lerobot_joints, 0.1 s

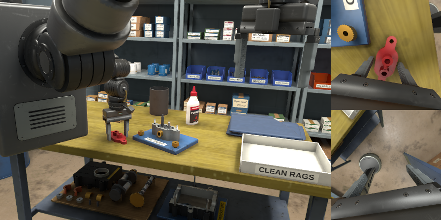R joints 5 135 7 122 -72 43 130, 329 -481 1348, 0 0 -100, 0 -100 0, 110. L joints 95 26 -121 106 -61 -4 67, 481 210 985, 0 0 -100, -98 18 0, 67. Torso joints 888. Camera -160 -701 1422, 68 67 -28, 71 -71 3
{"right_j1.pos": 4.6, "right_j2.pos": 134.6, "right_j3.pos": 7.2, "right_j4.pos": 121.5, "right_j5.pos": -72.1, "right_j6.pos": 43.2, "right_j7.pos": 129.8, "right_grip.pos": 100, "left_j1.pos": 94.7, "left_j2.pos": 26.4, "left_j3.pos": -121.2, "left_j4.pos": 106.4, "left_j5.pos": -60.8, "left_j6.pos": -3.8, "left_j7.pos": 67.4, "left_grip.pos": 61, "t1.pos": 887.7}

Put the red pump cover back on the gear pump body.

{"right_j1.pos": 4.6, "right_j2.pos": 134.6, "right_j3.pos": 7.1, "right_j4.pos": 121.5, "right_j5.pos": -72.1, "right_j6.pos": 43.2, "right_j7.pos": 129.7, "right_grip.pos": 100, "left_j1.pos": 94.7, "left_j2.pos": 26.4, "left_j3.pos": -121.2, "left_j4.pos": 106.5, "left_j5.pos": -60.8, "left_j6.pos": -3.8, "left_j7.pos": 67.5, "left_grip.pos": 25, "t1.pos": 887.7}
